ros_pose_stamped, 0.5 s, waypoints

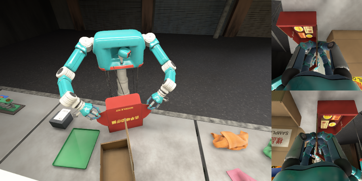R 570 -221 990, 4 61 -79, -73 56 39, 10, tips 0 -11 124, 9 0 124, 0 12 123, -11 0 124. L 560 136 981, 5 -60 -80, 69 60 -41, 8, tips 0 12 123, 10 0 123, 0 -10 124, -10 0 124. Base. Camera 1137 -76 1619, -77 15 -62, 20 98 -1
right_pose: {position: {x: 0.5702, y: -0.2209, z: 0.9899}, orientation: {x: -0.370, y: 0.872, z: 0.287, w: 0.143}}
right_gripper: {position: 0.0096}
right_thumb: {thumb_x: 0.0000, thumb_y: -0.0106, thumb_z: 0.1236}
right_index: {index_x: 0.0095, index_y: 0.0000, index_z: 0.1240}
right_middle: {middle_x: 0.0000, middle_y: 0.0124, middle_z: 0.1234}
right_ring: {ring_x: -0.0113, ring_y: 0.0000, ring_z: 0.1239}
left_pose: {position: {x: 0.5596, y: 0.1362, z: 0.9814}, orientation: {x: 0.344, y: 0.884, z: -0.285, w: 0.138}}
left_gripper: {position: 0.0080}
left_thumb: {thumb_x: 0.0000, thumb_y: 0.0118, thumb_z: 0.1230}
left_index: {index_x: 0.0104, index_y: 0.0000, index_z: 0.1232}
left_middle: {middle_x: 0.0000, middle_y: -0.0097, middle_z: 0.1237}
left_ring: {ring_x: -0.0101, ring_y: 0.0000, ring_z: 0.1235}
base: {forward: 0.0000, left: 0.0000, turn_left: 0.000}

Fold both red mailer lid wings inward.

right_pose: {position: {x: 0.5382, y: -0.2109, z: 0.9895}, orientation: {x: -0.101, y: 0.937, z: 0.249, w: 0.223}}
right_gripper: {position: 0.0000}
right_thumb: {thumb_x: 0.0000, thumb_y: 0.0008, thumb_z: 0.1180}
right_index: {index_x: -0.0056, index_y: 0.0000, index_z: 0.1158}
right_middle: {middle_x: 0.0000, middle_y: -0.0008, middle_z: 0.1175}
right_ring: {ring_x: 0.0026, ring_y: 0.0000, ring_z: 0.1172}
left_pose: {position: {x: 0.5307, y: 0.1248, z: 0.9798}, orientation: {x: 0.069, y: 0.944, z: -0.236, w: 0.220}}
left_gripper: {position: 0.0000}
left_thumb: {thumb_x: 0.0000, thumb_y: 0.0000, thumb_z: 0.1171}
left_index: {index_x: -0.0065, index_y: 0.0000, index_z: 0.1140}
left_middle: {middle_x: 0.0000, middle_y: 0.0087, middle_z: 0.1136}
left_ring: {ring_x: 0.0076, ring_y: 0.0000, ring_z: 0.1143}
base: {forward: 0.0001, left: 0.0000, turn_left: 0.000}
